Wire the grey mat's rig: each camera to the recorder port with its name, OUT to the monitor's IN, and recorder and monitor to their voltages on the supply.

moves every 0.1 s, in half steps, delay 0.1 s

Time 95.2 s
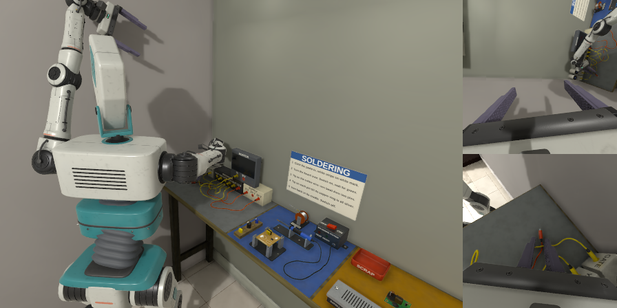C520 R455668594454589501503500600024e490598519 L401475551566545560489585449128e351514481

R470528502
R476534501500502500500
R487530500
R497520500502502501476
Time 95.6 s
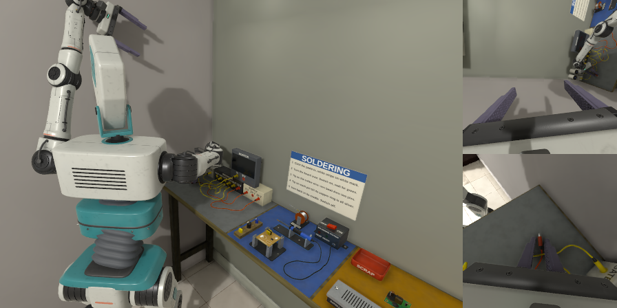C520 R449674594454589502504500600024e486600520 L400475551566545560489585449128e351514481

R500510500
R500504500500500500500
hold
hold
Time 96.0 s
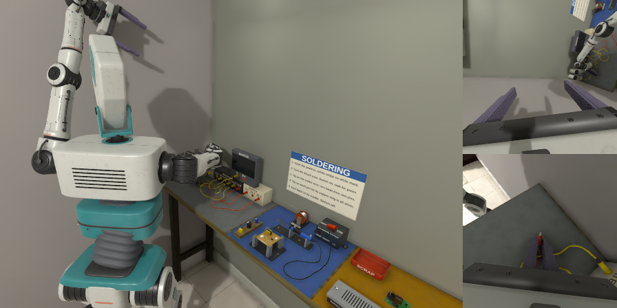C520 R449676594454589502505500600010e486602519 L401475550566545560489585449128e351514481

hold
R499502502
R489496491500504500500
R476486478500508500500
R481474466499518502500
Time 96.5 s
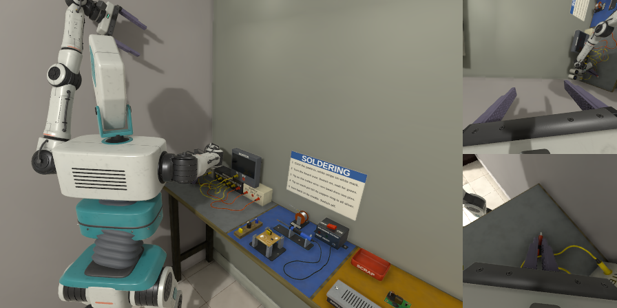C520 R448676594454589503506500600010e489601519 L400475551566545560489585449128e351514481

R492464460497530503500e590472462
R501462454496538502500
R516456449496546502500
R530448444495556503500
